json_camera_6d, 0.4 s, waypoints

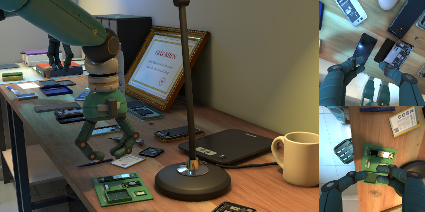R -105 108 906, 4 97 25, 87 -15 47, 17, tips 0 -18 130, 12 17 131, -12 16 131. L -340 -138 1533, 2 97 24, 73 15 -67, 32, tips 0 25 145, 12 -24 146, -12 -24 147. Base. Camera 391, -2 -97 -25
{"right": {"position": [-0.105, 0.108, 0.906], "rotation": [-0.490, -0.200, 0.849, 0.871, -0.152, 0.467], "gripper": 0.017, "thumb": [0.000, -0.018, 0.130], "index": [0.012, 0.017, 0.131], "middle": [-0.012, 0.016, 0.131]}, "left": {"position": [-0.340, -0.138, 1.533], "rotation": [0.686, -0.193, 0.702, 0.728, 0.152, -0.669], "gripper": 0.032, "thumb": [0.000, 0.025, 0.145], "index": [0.012, -0.024, 0.146], "middle": [-0.012, -0.024, 0.147]}, "base": [0.000, 0.000, 0.000]}

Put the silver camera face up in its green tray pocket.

{"right": {"position": [-0.108, 0.096, 0.959], "rotation": [-0.816, -0.118, 0.567, 0.578, -0.224, 0.785], "gripper": 0.018, "thumb": [0.000, -0.018, 0.130], "index": [0.012, 0.017, 0.131], "middle": [-0.012, 0.017, 0.131]}, "left": {"position": [-0.340, -0.138, 1.533], "rotation": [0.686, -0.193, 0.702, 0.727, 0.151, -0.669], "gripper": 0.032, "thumb": [0.000, 0.025, 0.145], "index": [0.012, -0.024, 0.146], "middle": [-0.012, -0.023, 0.147]}, "base": [0.000, 0.000, 0.000]}
